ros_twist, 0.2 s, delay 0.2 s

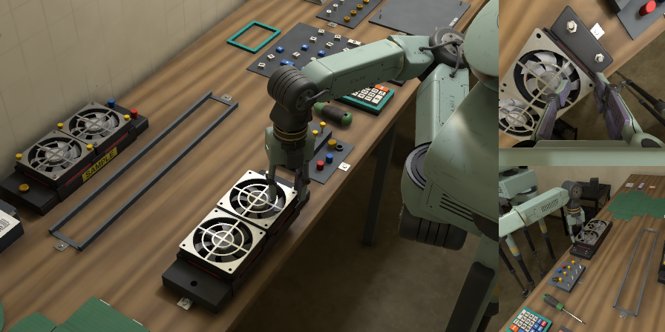R 520 9 81, 0 0 -100, -66 -75 0, 42. Base. Camera 20 813 1025, 43 -59 -68, -80 -60 1

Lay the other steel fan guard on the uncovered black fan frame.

twist: {linear: {x: 0.000, y: -0.003, z: -0.010}, angular: {x: 0.00, y: 0.00, z: 0.00}}
gripper: {position: 0.058}
cmd_vel: {linear: {x: 0.000, y: 0.000}, angular: {z: 0.00}}
